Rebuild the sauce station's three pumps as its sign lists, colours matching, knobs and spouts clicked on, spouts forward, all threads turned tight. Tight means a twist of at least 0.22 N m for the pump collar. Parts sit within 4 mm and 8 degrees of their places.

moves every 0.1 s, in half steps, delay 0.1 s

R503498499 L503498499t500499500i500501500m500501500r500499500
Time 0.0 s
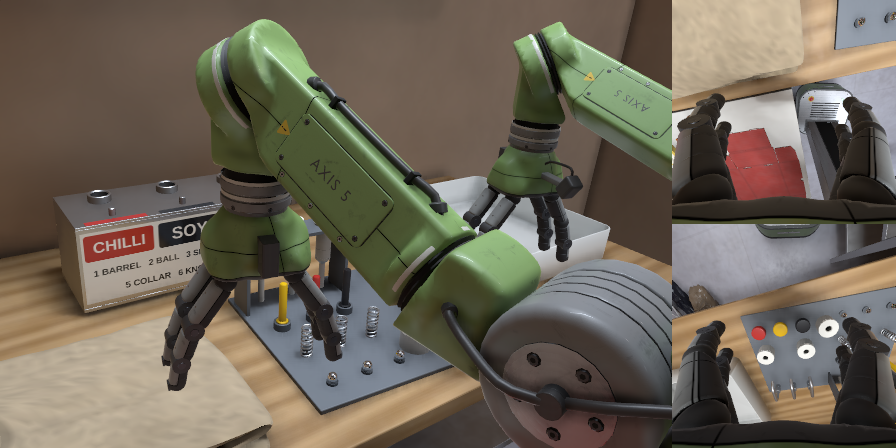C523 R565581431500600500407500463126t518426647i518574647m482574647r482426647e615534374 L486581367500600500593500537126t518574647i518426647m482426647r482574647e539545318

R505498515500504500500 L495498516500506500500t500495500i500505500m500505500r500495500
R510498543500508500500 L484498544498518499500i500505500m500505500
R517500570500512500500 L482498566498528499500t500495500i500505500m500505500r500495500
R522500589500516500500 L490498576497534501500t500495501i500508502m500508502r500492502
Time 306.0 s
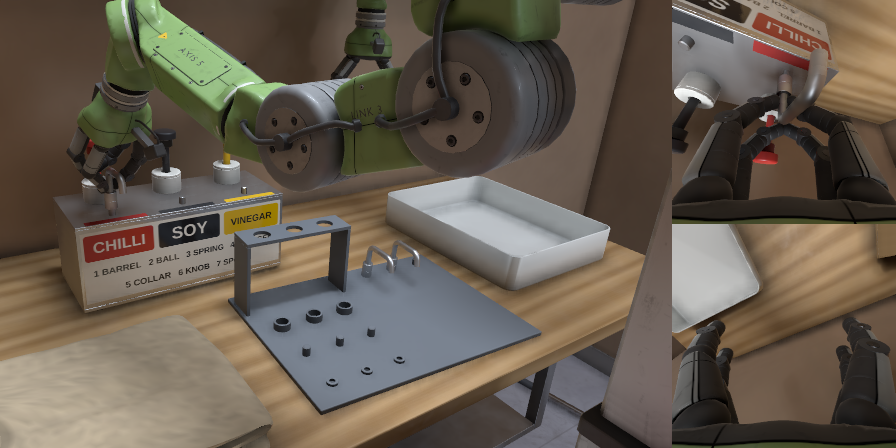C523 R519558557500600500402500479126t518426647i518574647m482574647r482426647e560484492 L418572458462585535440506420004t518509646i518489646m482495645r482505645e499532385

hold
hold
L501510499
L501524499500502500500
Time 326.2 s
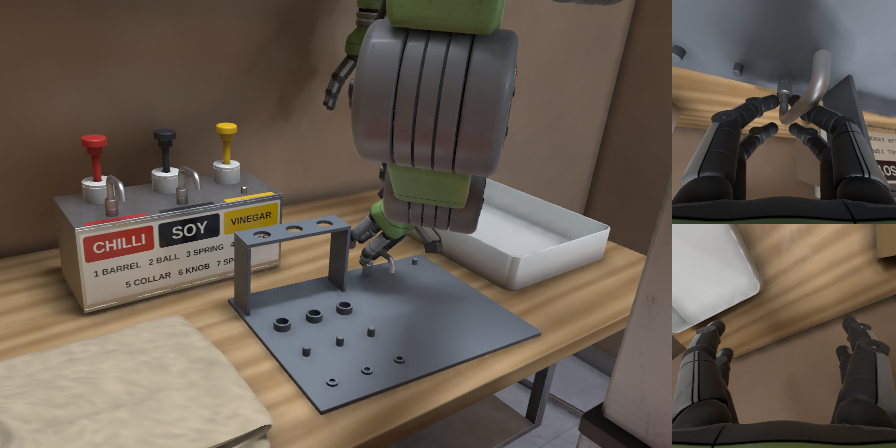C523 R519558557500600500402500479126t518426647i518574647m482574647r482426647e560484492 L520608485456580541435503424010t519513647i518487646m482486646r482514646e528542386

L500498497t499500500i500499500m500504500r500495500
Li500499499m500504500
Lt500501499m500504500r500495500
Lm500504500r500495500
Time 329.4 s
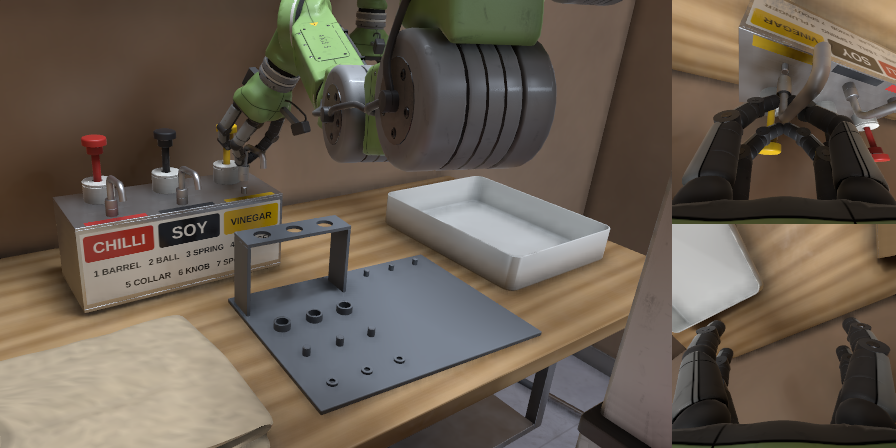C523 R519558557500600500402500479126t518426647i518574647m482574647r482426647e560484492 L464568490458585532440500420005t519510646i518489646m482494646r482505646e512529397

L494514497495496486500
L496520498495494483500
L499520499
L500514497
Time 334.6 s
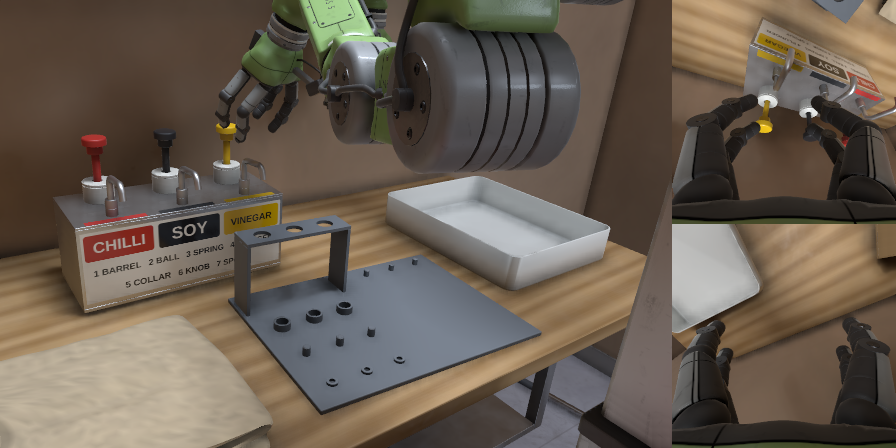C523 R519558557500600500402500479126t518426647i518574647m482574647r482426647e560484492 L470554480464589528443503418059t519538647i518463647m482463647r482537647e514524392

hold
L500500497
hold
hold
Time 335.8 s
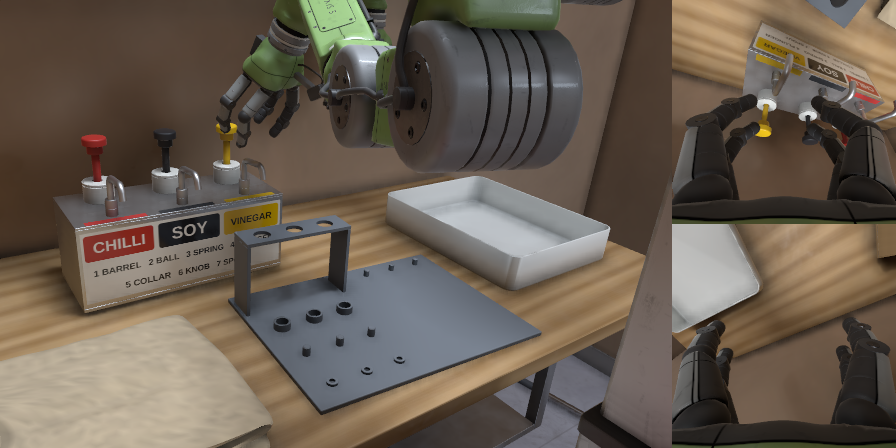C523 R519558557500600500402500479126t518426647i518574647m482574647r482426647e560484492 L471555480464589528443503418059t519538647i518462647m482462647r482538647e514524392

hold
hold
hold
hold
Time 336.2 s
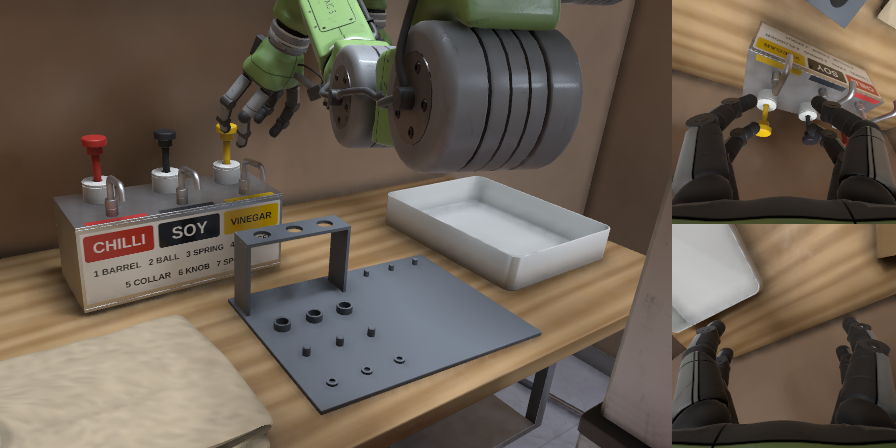C523 R519558557500600500402500479126t518426647i518574647m482574647r482426647e560484492 L471555479464589528443503418059t519538647i518462647m482462647r482538647e514524392

done
